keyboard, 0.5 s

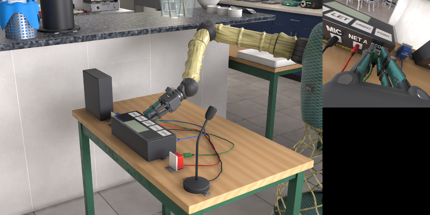R -56 667 1732, -78 42 -46, -54 -7 84, 15. Base. Camera 731, 0 34 94, 100 1 0

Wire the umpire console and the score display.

> s2 x15
